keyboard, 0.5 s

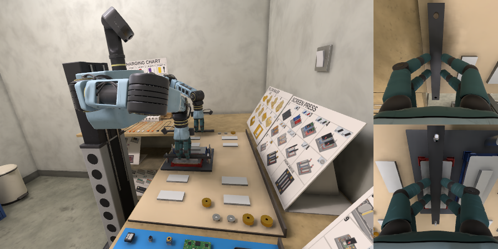R -41 350 691, 0 100 0, 18 0 98, 17, tips 19 -17 130, 19 17 131, -19 16 131, -19 -17 131. L 53 369 1063, 0 100 0, -20 0 -98, 17, tips 19 17 131, 19 -17 131, -19 -16 131, -19 17 131. Base. Camera 410, -3 29 96, 100 9 0

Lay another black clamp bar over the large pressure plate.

R> x15 L> r8 x15
